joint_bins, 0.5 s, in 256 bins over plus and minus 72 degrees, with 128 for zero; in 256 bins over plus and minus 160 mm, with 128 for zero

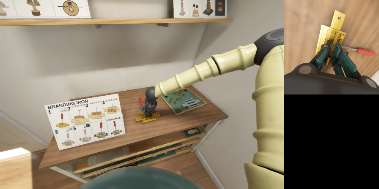R joints 121 24 48 121 -89 -49 -22, 623 -8 74, 16 7 -98, 91 37 18, 12. Torso joints 656. Base. Camera 135 6 665, 77 6 -64, 7 -100 0

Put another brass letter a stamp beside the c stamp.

127 127 127 128 126 129 131 0 128 128 128 128
